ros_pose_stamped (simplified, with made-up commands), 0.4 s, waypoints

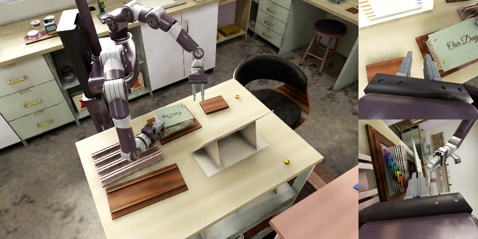R 227 -441 84, 65 75 -13, 14 5 99, 3. L 435 -323 105, -11 -66 -74, -99 17 -1, 30. Base. Camera 246 -1291 1011, 6 68 -73, 99 -14 -6
right_pose: {position: {x: 0.2271, y: -0.4411, z: 0.0841}, orientation: {x: 0.287, y: 0.695, z: 0.627, w: 0.205}}
right_gripper: {position: 0.0025}
left_pose: {position: {x: 0.4352, y: -0.3226, z: 0.1047}, orientation: {x: 0.599, y: -0.716, z: 0.235, w: 0.271}}
left_gripper: {position: 0.0303}
base: {forward: 0.0000, left: 0.0000, turn_left: 0.000}

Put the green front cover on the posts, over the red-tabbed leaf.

right_pose: {position: {x: 0.2242, y: -0.4448, z: 0.0836}, orientation: {x: 0.287, y: 0.695, z: 0.627, w: 0.205}}
right_gripper: {position: 0.0195}
left_pose: {position: {x: 0.4353, y: -0.3228, z: 0.1046}, orientation: {x: 0.599, y: -0.716, z: 0.235, w: 0.271}}
base: {forward: 0.0002, left: 0.0000, turn_left: 0.000}
